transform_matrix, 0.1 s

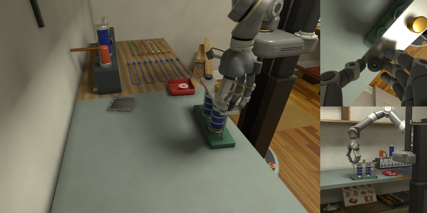R 441 424 189, 0 0 -100, -86 -51 0, 34, tips 0 -29 176, 30 29 178, 0 29 178, -30 28 178. Base. Camera 781 907 548, -19 -81 -56, -97 23 -1
matrix: 0.515 -0.857 -0.001 0.441 -0.857 -0.515 -0.001 0.424 0.000 0.002 -1.000 0.189; gripper: 0.034; thumb: 0.000 -0.029 0.176; index: 0.030 0.029 0.178; middle: 0.000 0.029 0.178; ring: -0.030 0.028 0.178
base: 0.000 0.000 0.000

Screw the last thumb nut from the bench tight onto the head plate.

matrix: 0.258 -0.966 -0.002 0.441 -0.966 -0.258 -0.001 0.424 0.000 0.002 -1.000 0.190; gripper: 0.012; thumb: 0.000 -0.013 0.171; index: 0.030 0.020 0.176; middle: 0.000 0.020 0.176; ring: -0.030 0.019 0.176
